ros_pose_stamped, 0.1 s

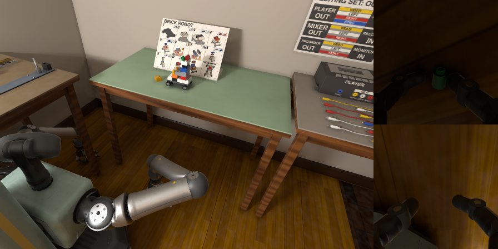R 380 -282 217, 0 0 -100, -1 -100 0, 36, tips 0 -28 145, 23 102 129, 0 26 147, -23 103 129. L 571 437 18, 8 12 -99, -84 55 -1, 23, tips 0 21 144, 23 -101 130, 0 -19 146, -23 -102 129. Base. Camera -204 -601 1299, 75 22 -63, 34 -94 7
right_pose: {position: {x: 0.3796, y: -0.2818, z: 0.2170}, orientation: {x: -1.000, y: 0.005, z: -0.002, w: 0.001}}
right_gripper: {position: 0.0359}
right_thumb: {thumb_x: 0.0000, thumb_y: -0.0276, thumb_z: 0.1450}
right_index: {index_x: 0.0230, index_y: 0.1024, index_z: 0.1294}
right_middle: {middle_x: 0.0000, middle_y: 0.0259, middle_z: 0.1469}
right_ring: {ring_x: -0.0230, ring_y: 0.1026, ring_z: 0.1292}
left_pose: {position: {x: 0.5713, y: 0.4368, z: 0.0180}, orientation: {x: -0.475, y: 0.877, z: 0.032, w: 0.066}}
left_gripper: {position: 0.0232}
left_thumb: {thumb_x: 0.0000, thumb_y: 0.0215, thumb_z: 0.1444}
left_index: {index_x: 0.0230, index_y: -0.1015, index_z: 0.1303}
left_middle: {middle_x: 0.0000, middle_y: -0.0194, middle_z: 0.1464}
left_ring: {ring_x: -0.0230, ring_y: -0.1025, ring_z: 0.1294}
base: {forward: 0.0000, left: 0.0000, turn_left: 0.000}

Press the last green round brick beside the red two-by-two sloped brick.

right_pose: {position: {x: 0.3796, y: -0.2817, z: 0.2171}, orientation: {x: -1.000, y: 0.005, z: -0.002, w: 0.000}}
right_gripper: {position: 0.0363}
right_thumb: {thumb_x: 0.0000, thumb_y: -0.0280, thumb_z: 0.1451}
right_index: {index_x: 0.0230, index_y: 0.1025, index_z: 0.1295}
right_middle: {middle_x: 0.0000, middle_y: 0.0263, middle_z: 0.1469}
right_ring: {ring_x: -0.0230, ring_y: 0.1021, ring_z: 0.1289}
left_pose: {position: {x: 0.5702, y: 0.4368, z: 0.0146}, orientation: {x: -0.475, y: 0.877, z: 0.031, w: 0.066}}
left_gripper: {position: 0.0299}
left_thumb: {thumb_x: 0.0000, thumb_y: 0.0249, thumb_z: 0.1461}
left_index: {index_x: 0.0230, index_y: -0.1023, index_z: 0.1298}
left_middle: {middle_x: 0.0000, middle_y: -0.0216, middle_z: 0.1471}
left_ring: {ring_x: -0.0230, ring_y: -0.1024, ring_z: 0.1295}
base: {forward: -0.0001, left: -0.0002, turn_left: 0.000}
